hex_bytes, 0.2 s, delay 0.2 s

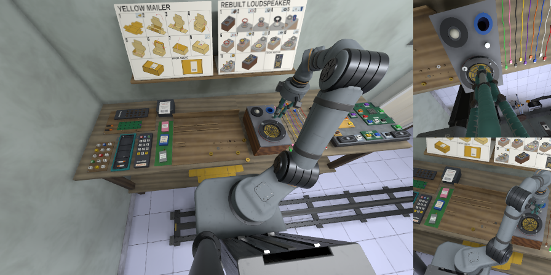R 386 575 501, -1 100 -1, 81 1 58, 16. Base. Camera 1616, 0 85 53, 100 0 0

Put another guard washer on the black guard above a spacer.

7E58268A3800800800F32800800800
